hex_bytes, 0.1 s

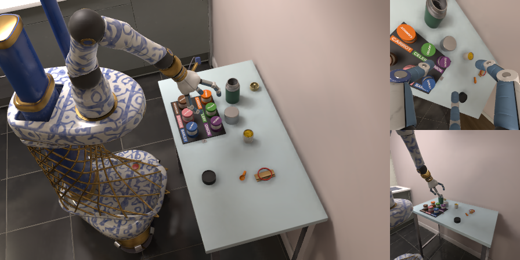R -31 1217 1039, 55 84 -2, 38 -27 -88, 89, tips 0 -53 147, 45 26 147, -45 26 146. Camera 2139, -5 80 59, 100 6 0

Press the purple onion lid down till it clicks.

done
